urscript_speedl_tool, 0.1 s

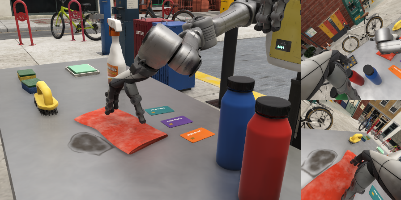R -70 323 754, 0 100 0, -78 0 62, 100, tips 9 -7 134, 25 109 136, 6 110 136, -11 110 131. L 253 56 570, 0 100 0, 86 0 51, 104, tips 9 9 133, 25 -111 135, 6 -112 135, -11 -113 131. Camera 374, 0 35 94, 100 0 0

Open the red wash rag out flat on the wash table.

speedl(in_tool([-0.037, 0.073, -0.041, 0.10, 0.02, -0.63]), a=5) # right
rq_move(38) # right
set_thumb([0.000, 0.033, 0.000]) # right
set_index([0.000, -0.034, -0.009]) # right
set_middle([0.000, -0.032, 0.000]) # right
set_ring([0.000, -0.032, 0.000]) # right
speedl(in_tool([0.222, -0.035, 0.036, -0.05, -0.06, -0.20]), a=5) # left
rq_move(30) # left
set_thumb([0.001, -0.037, -0.008]) # left
set_index([-0.001, 0.040, -0.007]) # left
set_middle([0.000, 0.034, 0.000]) # left
set_ring([0.000, 0.035, 0.000]) # left
